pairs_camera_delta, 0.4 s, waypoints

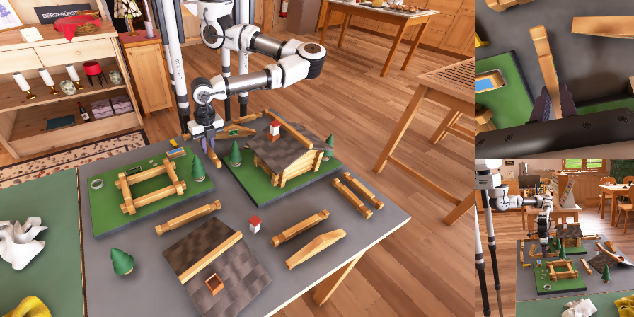R -107 -35 838, 0 74 67, 88 -32 36, 17. Base. Camera 1372, 0 -74 -67

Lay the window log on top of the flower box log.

position x=-54 y=-30 z=-77 rotation rx=+0.2 ry=-19.2 rz=-17.8 grip=-17 | base forward=+0 left=+0 turn_left=+0.0
